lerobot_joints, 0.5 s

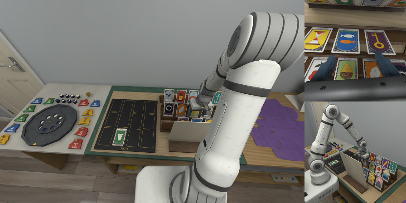R joints 17 22 127 2 29 -23, 456 -119 177, 3 1 -100, -7 100 1, 79. Torso joints 594. Base. Head 0 48. Camera 2 150 804, 67 0 -74, 0 -100 0
{"j1.pos": 17.2, "j2.pos": 22.4, "j3.pos": 127.1, "j4.pos": 2.3, "j5.pos": 29.0, "j6.pos": -23.4, "grip.pos": 72, "t1.pos": 593.8, "forward.pos": 0.0, "left.pos": 0.0, "turn_left.pos": 0.0, "pan.pos": -0.1, "tilt.pos": 48.0}

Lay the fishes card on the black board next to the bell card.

{"j1.pos": 20.3, "j2.pos": 22.4, "j3.pos": 127.4, "j4.pos": 2.5, "j5.pos": 26.7, "j6.pos": -18.7, "grip.pos": 72, "t1.pos": 593.8, "forward.pos": 0.2, "left.pos": 0.0, "turn_left.pos": 0.0, "pan.pos": 0.1, "tilt.pos": 47.9}
